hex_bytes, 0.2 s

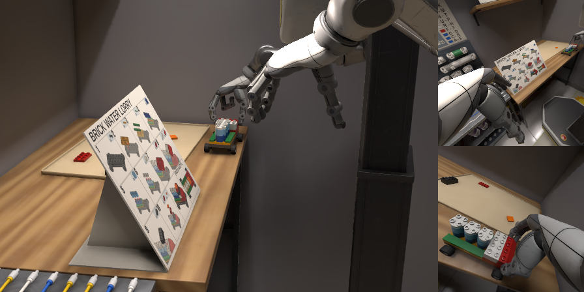R 36 511 1911, -4 98 -20, -98 0 20, 58, tips 12 11 134, 26 85 135, 8 85 135, -11 46 60. L 129 234 928, 15 94 31, 90 0 -44, 104, tips 9 10 133, 25 -112 135, 6 -113 135, -11 -113 131. Base. Camera 578, 1 30 95, 100 -2 0

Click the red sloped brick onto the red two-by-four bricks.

80B8087A07FB82D80270B7F372B81380786780780686180D8008008008017FA7FF800800800000800800800800800800800800800800800800800800800
